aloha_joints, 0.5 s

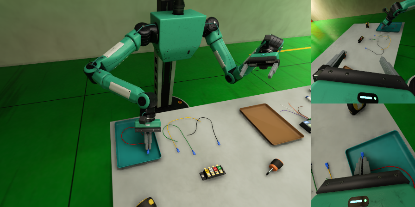R joints 63 57 -67 96 -134 71 58, 713 -410 28, 56 -17 -81, -29 -96 0, 3. L joints 43 17 -5 112 65 -90 137, 637 145 249, 49 -75 -43, -85 -32 -41, 110. Torso joints 584. Camera 1055 -495 622, -69 24 -68, 32 95 1
[0.746, 0.302, -0.087, 1.953, 1.131, -1.577, 2.383, 1.00, 1.096, 0.994, -1.162, 1.677, -2.342, 1.231, 1.007, 0.02, 0.584]

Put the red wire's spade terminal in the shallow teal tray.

[0.746, 0.302, -0.087, 1.953, 1.131, -1.577, 2.383, 1.00, 1.092, 0.989, -1.163, 1.661, -2.335, 1.217, 0.989, 0.20, 0.584]
